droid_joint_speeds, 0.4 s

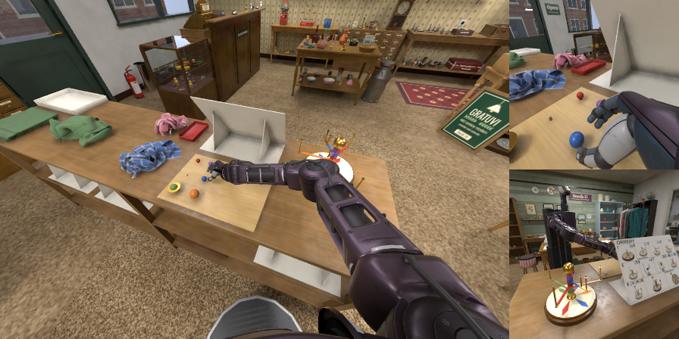R joints 71 15 -103 68 24 -24 125, 625 91 50, 11 70 -71, 99 -15 0, 36, tips 12 15 104, 20 63 106, 5 64 105, -8 34 55, -18 33 50. Torso joints 687. Base. Head -10 47. Camera 130 -15 588, 67 -12 -73, -17 -98 0

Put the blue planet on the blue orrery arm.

[-0.09, -0.20, 0.02, -0.29, -0.02, 0.06, -0.04, 0.55, 0.000, 0.000, 0.000, 0.000, 0.000, 0.000, 0.000, 0.000, 0.000, 0.000, 0.000, 0.000, 0.000, 0.000, 0.000, 0.000, 0.000, 0.000, 0.000, 0.00, 0.00]
